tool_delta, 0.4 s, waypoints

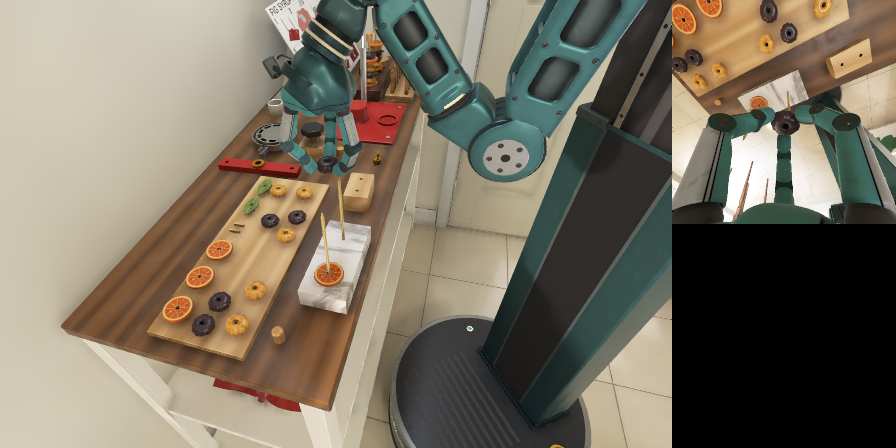R -37 315 473, -1 100 0, 95 1 32, 30, tips 0 -22 152, 21 12 152, -21 12 152. Base. Camera 1356, -5 69 73, 100 7 0

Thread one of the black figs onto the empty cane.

R491514507500500500485t500505498i493496497m508496497 B500500500
